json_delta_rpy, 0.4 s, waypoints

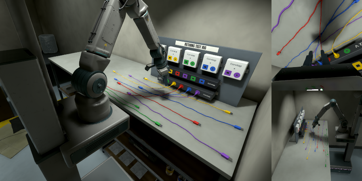R 561 -44 127, 29 -20 -94, 58 82 0, 28. Base. Camera -162 -503 551, 60 62 -51, 72 -69 2

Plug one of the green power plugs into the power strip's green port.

{"arm": {"position": {"x": -89.0, "y": 22.3, "z": -7.4}, "rotation": {"roll": -0.2, "pitch": 0.5, "yaw": -25.4}}, "base": {"forward": -0.1, "left": 0.0, "turn_left": 0.0}}
